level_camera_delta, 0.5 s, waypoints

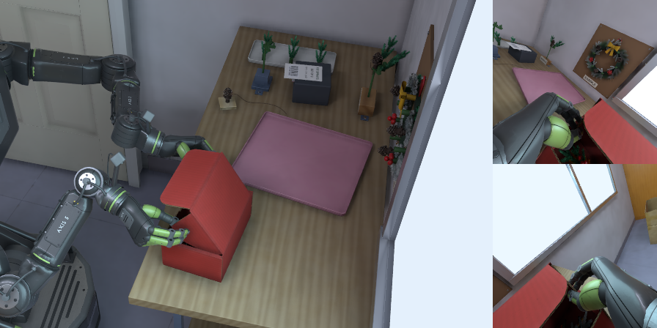R -88 1096 910, 91 39 15, 17 -1 -99, 4, tips 14 40 124, 23 60 125, 7 58 126, -10 41 56, -22 41 51. L -31 1097 1090, 63 39 -67, -73 0 -68, 4, tips 15 -37 124, 24 -58 125, 5 -55 126, -10 -42 56, -22 -42 51. Base. Camera 2051, 4 70 71, 100 -5 0

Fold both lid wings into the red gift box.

R496525501501491497496t502511496i499494498m499489495r500502499l500501500 L496526502496509498496t500489497i499507498m500510495r500499500l500500500 B500500500
